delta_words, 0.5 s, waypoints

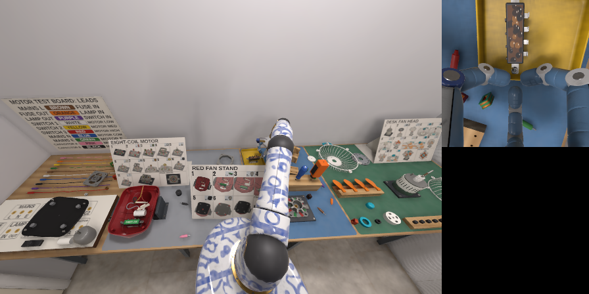R 277 735 661, -28 96 -4, 34 13 93, 14, tips 0 -15 132, 13 8 133, -13 7 133. Base. Head -15 45. Camera 1612, 0 71 71, 100 0 0

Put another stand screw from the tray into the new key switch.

R left 6 down 24 near 1 tipaway 0 open 1t500500501i500500500m500500500 B500500500 E501500
